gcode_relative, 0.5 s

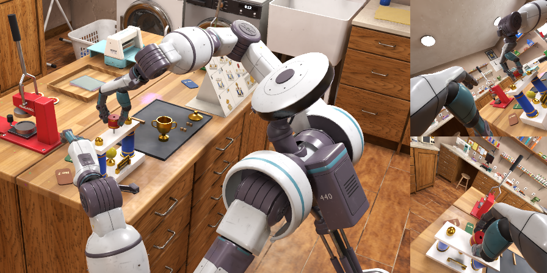R 679 162 211, 1 3 -100, 99 15 1, 28, tips 22 33 152, 34 80 155, 9 83 154. L 565 431 222, 69 -31 -66, -60 28 -75, 119, tips 21 14 152, 30 -130 154, 6 -130 154. Base. Camera -403 1302 1081, 47 -73 -51, -81 -58 8

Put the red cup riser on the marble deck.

T1 G91 G1 X0.0 Y-0.1 Z-12.3 A0.0 B0.0 C0.0 S13.0
